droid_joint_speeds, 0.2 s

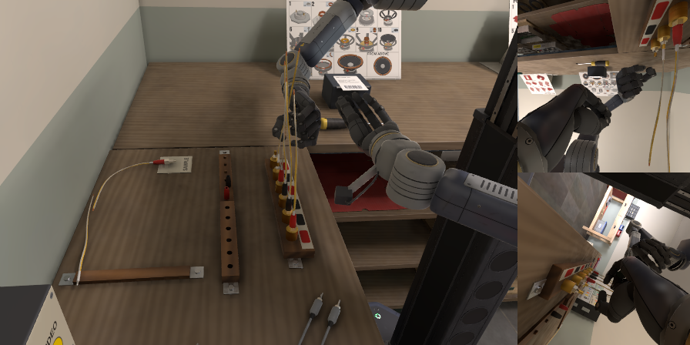R joints 99 77 -137 110 -26 51 -25, 291 -155 90, 69 65 -32, -70 72 -4, 6, tips 17 32 106, 18 62 108, 7 44 71, -10 41 62, -21 39 57. L joints -47 -33 3 125 87 -47 130, 196 -106 196, 34 -82 46, 48 57 66, 0, tips 15 -41 123, 22 -51 126, 4 -50 125, -12 -51 122, -27 -53 109. Torso joints 627. Base. Camera 466 542 493, -14 -82 -56, -99 15 3

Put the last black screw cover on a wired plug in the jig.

[-0.83, 0.55, 0.66, -0.53, 0.03, 0.84, 0.72, 0.94, 0.000, 0.000, 0.000, 0.000, 0.000, 0.000, 0.000, 0.003, 0.002, 0.000, 0.002, 0.008, 0.000, -0.003, 0.005, 0.00, -0.01, 0.00, -0.02, 0.03, 0.00, -0.04, 1.00, 0.000, 0.000, 0.000, 0.000, 0.000, 0.000, 0.000, 0.000, 0.000, 0.000, 0.000, 0.000, 0.000, 0.000, 0.000, 0.007, 0.000, 0.000, 0.00]
